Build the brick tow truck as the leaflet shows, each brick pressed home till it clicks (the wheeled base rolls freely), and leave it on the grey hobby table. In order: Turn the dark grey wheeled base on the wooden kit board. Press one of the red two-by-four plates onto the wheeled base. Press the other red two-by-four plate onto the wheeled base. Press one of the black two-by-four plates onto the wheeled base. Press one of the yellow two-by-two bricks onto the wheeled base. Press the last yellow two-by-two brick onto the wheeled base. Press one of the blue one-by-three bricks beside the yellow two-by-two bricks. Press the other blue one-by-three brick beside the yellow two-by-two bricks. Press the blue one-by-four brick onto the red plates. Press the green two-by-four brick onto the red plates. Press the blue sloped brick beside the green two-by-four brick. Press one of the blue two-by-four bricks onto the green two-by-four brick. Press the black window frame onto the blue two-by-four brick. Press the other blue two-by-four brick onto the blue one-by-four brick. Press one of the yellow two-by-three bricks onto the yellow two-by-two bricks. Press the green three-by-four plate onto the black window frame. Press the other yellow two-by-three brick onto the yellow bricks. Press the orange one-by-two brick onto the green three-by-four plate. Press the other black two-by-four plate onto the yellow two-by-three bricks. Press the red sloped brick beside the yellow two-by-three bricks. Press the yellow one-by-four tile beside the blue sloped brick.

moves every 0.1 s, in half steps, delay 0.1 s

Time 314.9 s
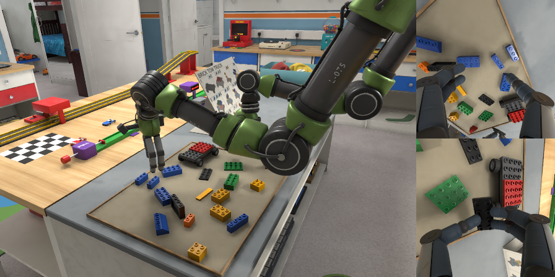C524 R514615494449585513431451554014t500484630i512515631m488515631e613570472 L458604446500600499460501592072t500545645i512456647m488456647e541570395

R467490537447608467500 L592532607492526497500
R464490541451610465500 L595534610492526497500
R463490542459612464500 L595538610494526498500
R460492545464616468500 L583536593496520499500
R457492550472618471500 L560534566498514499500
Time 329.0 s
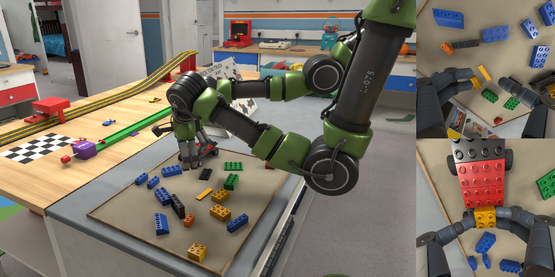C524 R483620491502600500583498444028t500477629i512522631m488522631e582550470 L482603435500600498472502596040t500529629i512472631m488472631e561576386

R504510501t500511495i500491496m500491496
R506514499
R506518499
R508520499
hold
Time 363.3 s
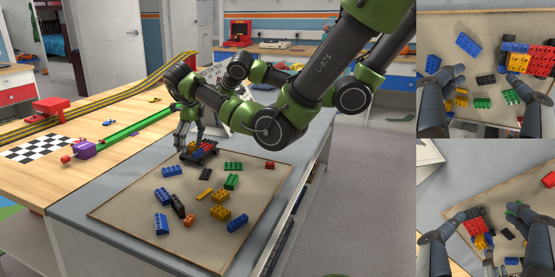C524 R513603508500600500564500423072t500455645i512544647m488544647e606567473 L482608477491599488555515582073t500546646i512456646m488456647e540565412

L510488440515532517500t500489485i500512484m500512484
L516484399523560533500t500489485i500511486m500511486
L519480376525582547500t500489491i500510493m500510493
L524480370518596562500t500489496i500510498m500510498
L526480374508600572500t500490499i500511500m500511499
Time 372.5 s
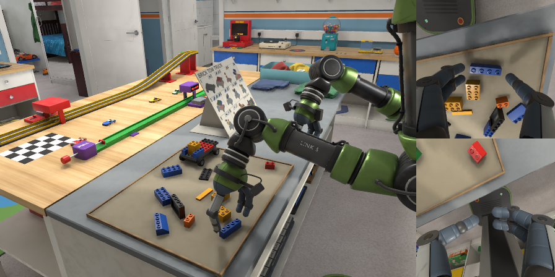C524 R569603458500600500576500565021t500481630i512518631m488518631e663576461 L511621399500600500427500431072t500545645i512456647m488456647e596573366

L501530498
L501520498
hold
hold
hold
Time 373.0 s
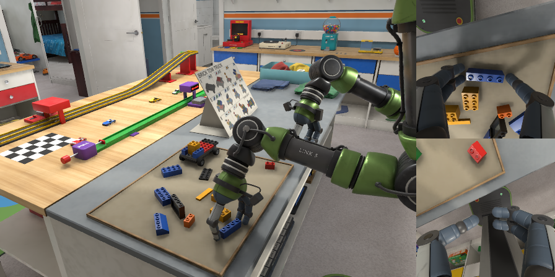C524 R569603458500600500576500565021t500481629i512518631m488518631e663576461 L511626399500600500427500431072t500545645i512456647m488456647e597573366

hold
Lt500495493i500505494m500505494
hold
Lt500495493i500504493m500504493
Lt500496493i500504493m500504493
Lt500498498i500500499m500500499
Lt500497501i500501502m500501502
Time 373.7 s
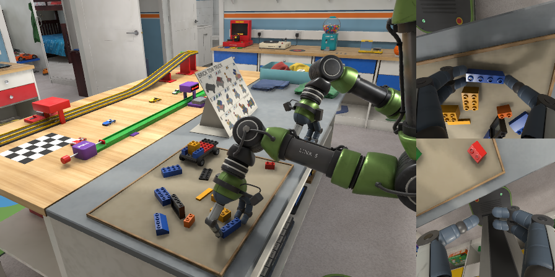C524 R569603458500600500576500565021t500481630i512518631m488518631e663576461 L511626399500600500427500431060t500539637i512462639m488462639e597573366

Lt500494502i500503503m500503503
Li500505501m500505501
L500496500t500494499i500506499m500506499
L502490501i500506498m500506498
L502476501
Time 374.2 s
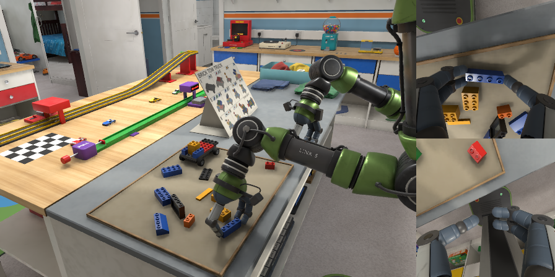C524 R569603458500600500576500565021t500481630i512518631m488518631e663576461 L511626399500600500427500431059t500537638i512462641m488462641e597573366

L502456501
L498440519500506500500m500504499
L490428553500516500500
L481434588500528500500
L474446616500538500500
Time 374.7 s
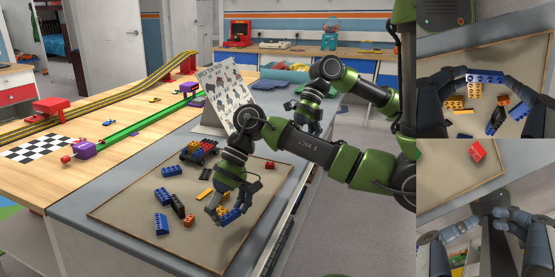C524 R569603458500600500576500565021t500481629i512518631m488518631e663576461 L510618402500600500425500433058t500538638i512462640m488462640e594574366

L471464631500546500500
L471474637500552500500
L470478638502556501500
L472478639503560500500
L472480639503562500500
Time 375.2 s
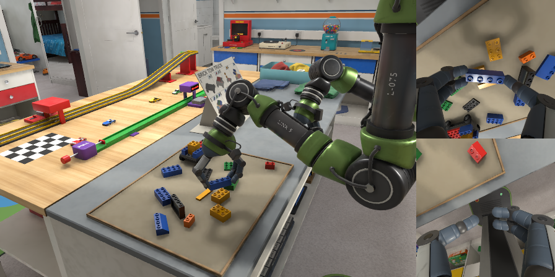C524 R569603458500600500576500565021t500481630i512518631m488518631e663576461 L504610427500600499408499460058t500538638i512462640m488462640e579577375

L470480638503566500500
L470480638502566501500
L471478637502566501500
L471478637502564501500
L471478637502562501500
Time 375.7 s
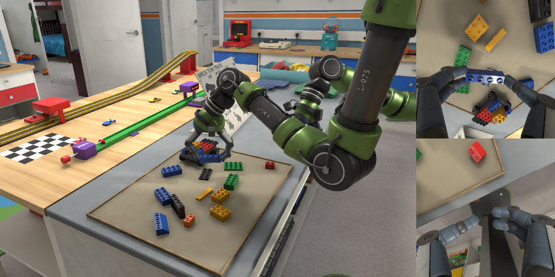C524 R569603458500600500576500565021t500481630i512518631m488518631e663576461 L498606455500600499400500504058t500538638i512462640m488462640e566576390

L470480638503558500500
L470480638503554500500
L470490635503550500500
L471508631502542501500
L476528607502532501500
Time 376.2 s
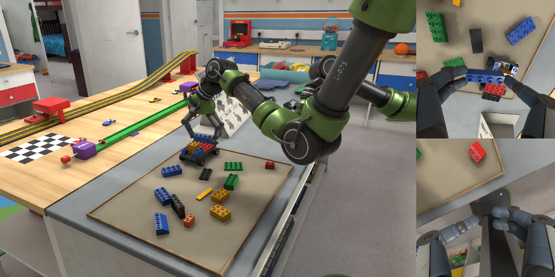C524 R569603458500600500576500565021t500481629i512518631m488518631e663576461 L492603484500600499410500543058t500538638i512462640m488462640e555571408

L485546569
L494548531
L500540507
L501522498
hold
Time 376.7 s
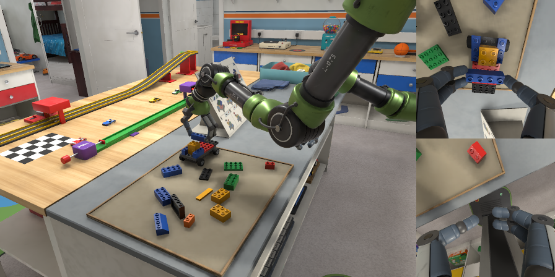C524 R569603458500600500576500565021t500481630i512518631m488518631e664576461 L489610498500600499417500555058t500538638i512462640m488462640e550566417

hold
hold
hold
hold
L496514495500502500500
L492528491499502502500
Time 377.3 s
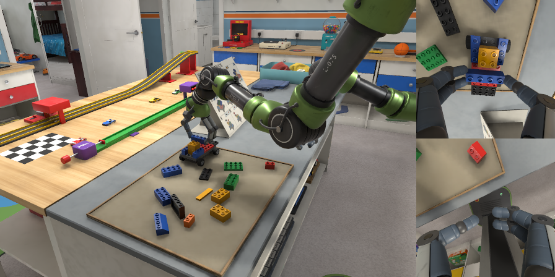C524 R569603458500600500576500565021t500481630i512518631m488518631e664576461 L489611498500600500417500555058t500538638i512462640m488462640e551566416

L490530490
L493522492
hold
L500506497
L501504498
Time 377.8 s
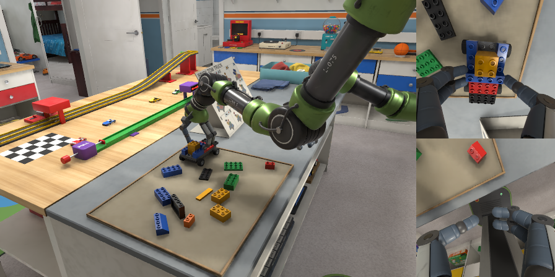C524 R569603458500600500576500565021t500481630i512518631m488518631e664576461 L487616497499600499417500556058t500538638i512462640m488462640e550567416

L501504498
hold
L501502498
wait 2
L501498498
L501494498
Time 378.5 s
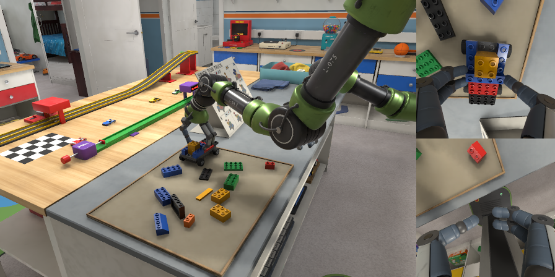C524 R569603458500600500576500565021t500481629i512518631m488518631e664576461 L487617497499600499417500556058t500538638i512462639m488463639e550566416

L501492498
L501492498
hold
L504494498502498501500
L504498498
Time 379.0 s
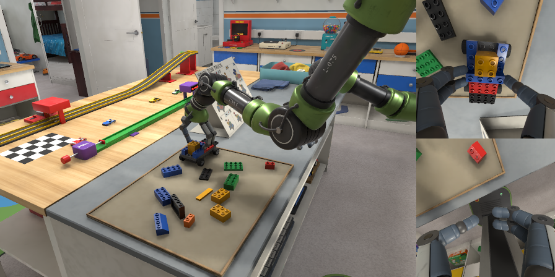C524 R569603458500600500576500565021t500481629i512518631m488518631e663576461 L487616497499600499417500556058t500538638i512462639m488463639e550567416

L504502498
L501504498
hold
L500504500
hold
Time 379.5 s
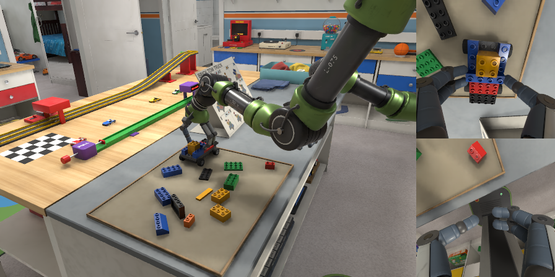C524 R569603458500600500576500565021t500481629i512518631m488518631e664576461 L487616497499600500417499555058t500538638i512462639m488463639e551567415

L501502498
hold
hold
hold
L501502498
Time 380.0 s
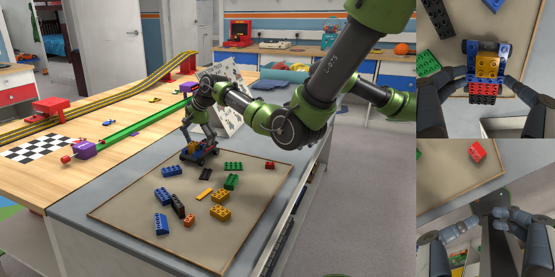C524 R569603458500600500576500565021t500481629i512518631m488518631e664576461 L487617497498600500417499555058t500538638i512463639m488463639e551567415

L501504498504500498500t500490498i500508499m500508499
L501508498505500496500t500484495i500513497m500513497
L501512496508500496500t500483495m500514497
L502516494506500495500i500514497
L502520494505500496500
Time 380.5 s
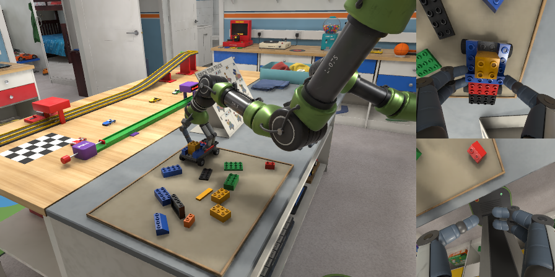C524 R569603458500600500576500565021t500481630i512518631m488518631e664576461 L487617497500600502417499555056t500536637i512463639m488463639e551567415

L504524495
hold
hold
L504512495497500500500
L505504496493502502500i500516498m500508498
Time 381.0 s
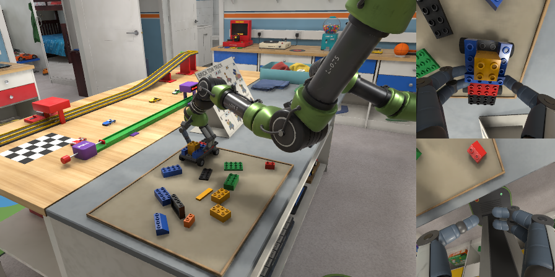C524 R569603458500600500576500565021t500481629i512518631m488518631e663576461 L487619497501600505416498555054t500536636i512462638m488467638e551567414

L505500496492502504500
R501498498 L504496498492502504500
L504496498
hold
hold
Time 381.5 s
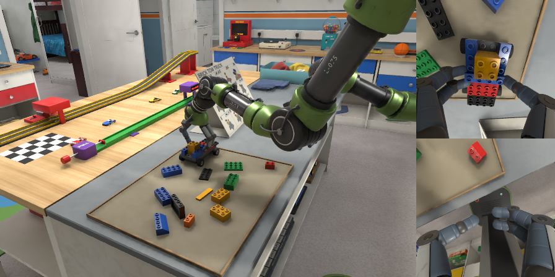C524 R569603458500600500576500565021t500481630i512518631m488518631e663576461 L487618497499600501417499555054t500536636i512462639m488467638e551567415

Li500517497m500504499
hold
hold
Lt500493499i500509499m500502500
L501496498t500501500i500501500m500501500
L501492498t500501502i500499502m500499502
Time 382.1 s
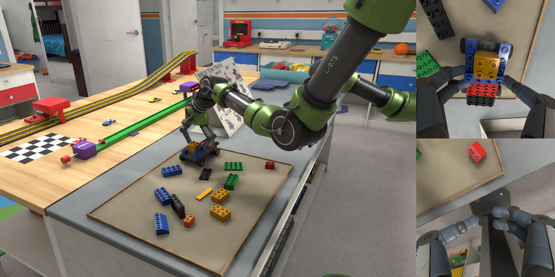C524 R569603458500600500576500565021t500481629i512518631m488518631e664576461 L487618496499600500417499556053t500536637i512461639m488470638e551567415

L501484498t500502504i500497504m500497504
L501462498t500503506i500498505m500498505
L501442498t500505507i500497505m500494507
L501446498t500505505m500492505
Lt500504503i500500502m500492503
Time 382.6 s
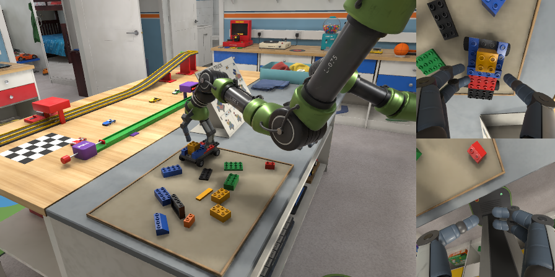C524 R569603458500600500576500565021t500481630i512518631m488518631e664576461 L487612496499600500417499555065t500542644i512456645m488464645e551567415

Lt500502501m500495501
Lt500501500m500496500
hold
hold
L508478489t500493490i500509489m500507489
L517462475500498500500t500489484i500512484m500511484
